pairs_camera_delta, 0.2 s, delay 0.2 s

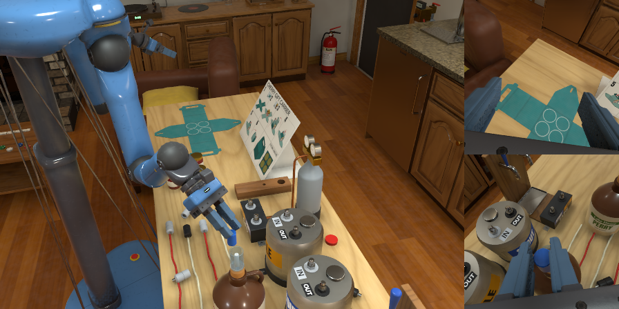R -3 178 986, 63 77 -5, -62 46 -64, 22. L -300 -478 1913, 68 17 71, 60 43 -67, 94. Base. Camera 1051, -5 -83 -56

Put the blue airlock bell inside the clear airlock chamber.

R: position x=+10 y=+14 z=-9 rotation rx=-0.1 ry=+0.0 rz=+0.0 grip=-3 | L: position x=+0 y=+0 z=+0 | base forward=+0 left=+0 turn_left=+0.0
